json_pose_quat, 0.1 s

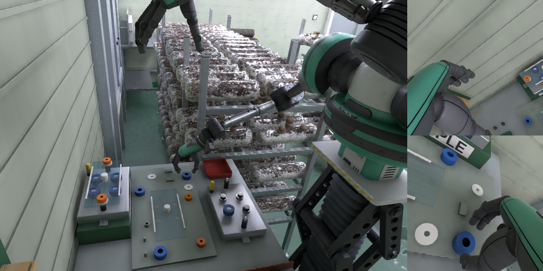R 432 -371 47, 0 1 -100, 96 -27 0, 47, tips 15 16 124, 24 77 125, 6 78 125, -10 40 66, -22 39 60. L 533 -50 605, 0 0 -100, -100 0 0, 96, tips 15 12 123, 21 -106 124, 4 -106 125, -13 -107 122, -28 -104 102. Base. Camera 603 526 720, -22 -85 -48, -97 22 6
{"right": {"position": [0.432, -0.371, 0.047], "rotation": [0.001, -0.795, -0.606, -0.003], "gripper": 0.047, "thumb": [0.015, 0.016, 0.124], "index": [0.024, 0.077, 0.125], "middle": [0.006, 0.078, 0.125], "ring": [-0.010, 0.040, 0.066], "little": [-0.022, 0.039, 0.060]}, "left": {"position": [0.533, -0.050, 0.605], "rotation": [0.000, -0.707, 0.707, 0.001], "gripper": 0.096, "thumb": [0.015, 0.012, 0.123], "index": [0.021, -0.106, 0.124], "middle": [0.004, -0.106, 0.125], "ring": [-0.013, -0.107, 0.122], "little": [-0.028, -0.104, 0.102]}, "base": [0.000, 0.000, 0.000]}

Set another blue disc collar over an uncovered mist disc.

{"right": {"position": [0.432, -0.371, 0.041], "gripper": 0.046, "thumb": [0.014, 0.015, 0.124], "little": [-0.021, 0.039, 0.060]}}
